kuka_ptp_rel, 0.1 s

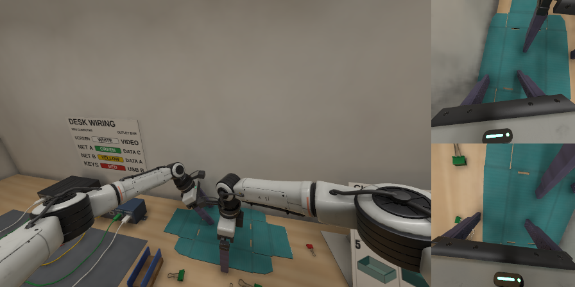R joints 94 -5 -113 62 -77 72 -24, 507 52 16, 4 -1 -100, 100 -3 4, 128. L joints 74 31 -81 56 105 -64 -57, 630 149 19, 14 -50 -85, -96 -27 0, 80. Torso joints 305. Base. Camera 158 20 534, 91 20 -35, 22 -98 0

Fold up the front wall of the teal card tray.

R: PTP_REL {A1 -0.64, A2 0.00, A3 0.21, A4 -1.43, A5 0.04, A6 -0.36, A7 -1.30}
L: PTP_REL {A1 0.00, A2 -0.09, A3 0.01, A4 -0.14, A5 0.01, A6 -0.02, A7 -0.05}
L: GRIP(80.4)
